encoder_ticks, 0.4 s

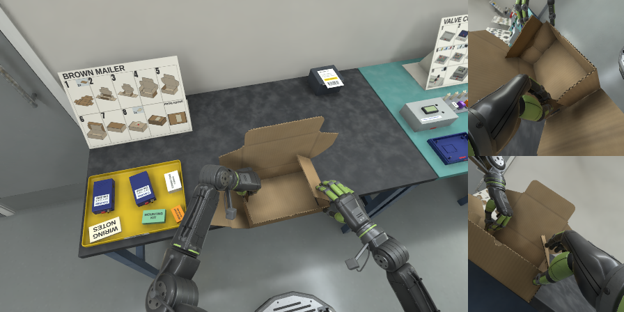R joints -15 3 -13 127 7 -27 -5, 447 -88 100, 70 24 -68, 66 17 73, 73, tips 15 2 126, 20 89 126, 4 92 126, -12 91 122, -28 93 108. L joints 53 33 -52 78 83 -69 -61, 549 134 54, 18 2 -98, -5 100 1, 0, tips 16 -38 124, 23 -50 125, 6 -49 125, -10 -43 56, -22 -42 51. Torso joints 463. Base. Camera 198 252 848, 53 -11 -84, -22 -97 -1
1872,2087,1895,3489,2131,1744,1990,73,15,2,126,20,89,126,4,92,126,-12,91,122,-28,93,108,2652,2422,1455,2932,2987,1266,1350,0,16,-38,124,23,-50,125,6,-49,125,-10,-43,56,-22,-42,51,463,0,0,2048

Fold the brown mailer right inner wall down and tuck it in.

1921,2139,1876,3453,2173,1767,2000,66,15,6,125,21,86,125,4,89,125,-12,85,122,-28,86,109,2652,2419,1453,2926,2989,1265,1347,0,22,-78,100,18,-28,112,5,-36,118,-10,-43,56,-21,-41,51,463,0,0,2048
